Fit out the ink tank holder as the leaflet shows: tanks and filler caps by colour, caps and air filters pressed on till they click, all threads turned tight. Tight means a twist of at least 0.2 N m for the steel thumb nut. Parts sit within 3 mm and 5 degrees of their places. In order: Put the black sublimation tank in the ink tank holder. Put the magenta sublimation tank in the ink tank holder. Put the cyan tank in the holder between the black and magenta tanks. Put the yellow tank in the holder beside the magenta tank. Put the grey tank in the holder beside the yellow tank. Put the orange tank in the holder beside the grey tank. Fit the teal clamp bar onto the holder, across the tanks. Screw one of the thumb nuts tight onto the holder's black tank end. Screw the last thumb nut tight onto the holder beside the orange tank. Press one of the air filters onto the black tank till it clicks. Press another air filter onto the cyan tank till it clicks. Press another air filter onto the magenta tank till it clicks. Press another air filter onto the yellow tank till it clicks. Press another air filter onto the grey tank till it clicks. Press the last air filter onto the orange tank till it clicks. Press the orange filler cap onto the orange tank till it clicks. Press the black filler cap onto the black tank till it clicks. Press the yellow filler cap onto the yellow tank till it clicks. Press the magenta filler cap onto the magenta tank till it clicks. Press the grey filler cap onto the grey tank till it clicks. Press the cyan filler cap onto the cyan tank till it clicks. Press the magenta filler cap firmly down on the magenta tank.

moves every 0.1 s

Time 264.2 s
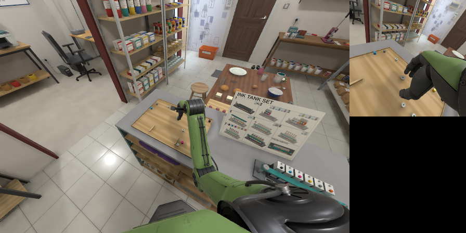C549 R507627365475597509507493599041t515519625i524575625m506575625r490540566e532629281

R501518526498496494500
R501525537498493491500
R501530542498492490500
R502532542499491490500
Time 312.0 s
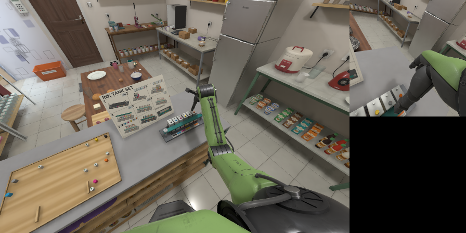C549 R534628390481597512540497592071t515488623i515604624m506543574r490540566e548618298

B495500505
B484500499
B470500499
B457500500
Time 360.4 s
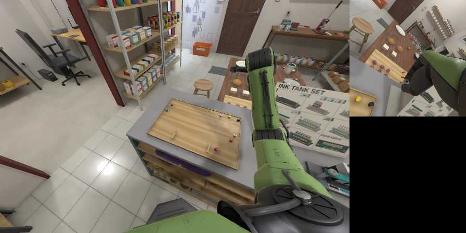C549 R599588373529596496554487583004t515532624i516558626m506544566r490541559e586594302

B500500462
R502500499 B500500448
B500500438
B500500431
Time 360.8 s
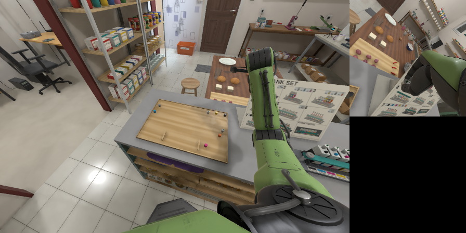C549 R599588373529596496554487583004t515532624i516558626m506544566r490541559e586594302

B500500426
B500500426
R500499499500501500500 B500500429
B500500436
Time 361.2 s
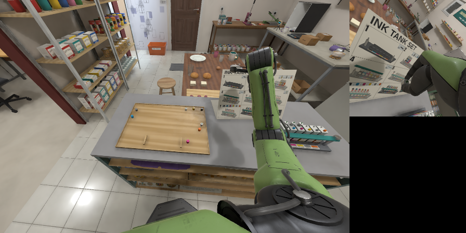C549 R599588373529596496555487583004t515532624i516558626m506544566r490541559e586594302

R500500500500500500500 B500500446
R499500501 B500500459
B500500474
R498500500 B500500489
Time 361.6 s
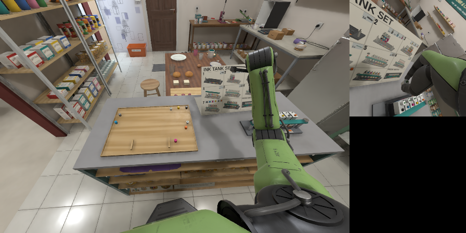C549 R599588373529596496555487583004t515532624i516558626m506544566r490541559e586594302

R497500500
R498500500
hold
hold
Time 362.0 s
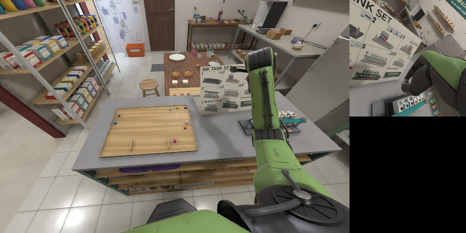C549 R599588373529596496555487583004t515532624i516558626m506544566r490541559e586594302

R518505499499508502500
R536510497498517504500
R550513494499523505500
R556515491500527506500
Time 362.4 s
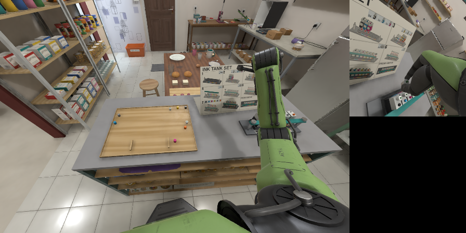C549 R611591371522597489571491570004t515532624i516558626m506544566r490541559e590591301

R559517489502530506500
R559517488505531505500
R557518487508533505500
R555519486510534505500
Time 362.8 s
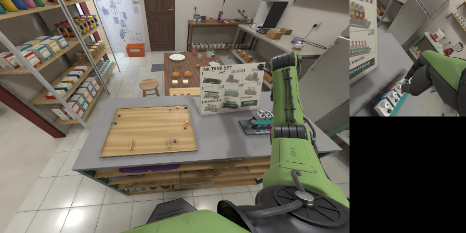C549 R635599367508599488595496532004t515532624i516558626m506544566r490541559e597585299

R548519486511533504500
R538520489511529503500
R521523495507518501500
R504525500502506500500
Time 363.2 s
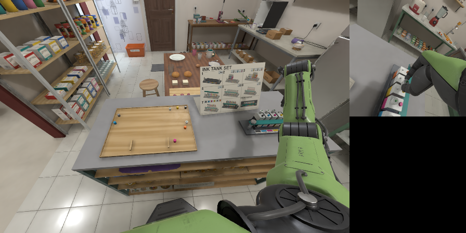C549 R651608363500600501600500492004t515532624i516558626m506544566r490541559e600581298

R497517502
hold
hold
hold
